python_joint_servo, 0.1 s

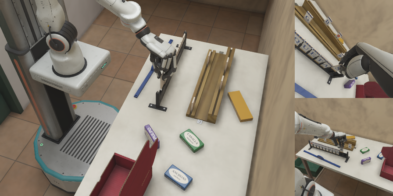R joints -17 -11 137 -67 27 45, 536 57 149, 14 -31 -94, 98 16 9, 1, tips 22 53 176, 34 76 178, 10 76 178, -14 60 80, -31 59 72. Torso joints 503. Base. Camera 934 -836 1118, -31 58 -75, 89 45 -2
arm.servo_j([-0.294, -0.195, 2.390, -1.177, 0.475, 0.793])
arm.gripper.move(0.001)
arm.move_thumb(0.022, 0.053, 0.176)
arm.move_index(0.034, 0.076, 0.178)
arm.move_middle(0.010, 0.076, 0.178)
arm.move_ring(-0.014, 0.060, 0.080)
arm.move_little(-0.031, 0.059, 0.072)
torso.move(0.503)
base.move(0.000, 0.000, 0.000)

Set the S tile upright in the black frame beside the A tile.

arm.servo_j([-0.289, -0.186, 2.389, -1.157, 0.463, 0.776])
arm.gripper.move(0.000)
arm.move_thumb(0.023, 0.068, 0.172)
arm.move_index(0.032, 0.069, 0.175)
arm.move_middle(0.008, 0.069, 0.174)
arm.move_little(-0.030, 0.059, 0.073)
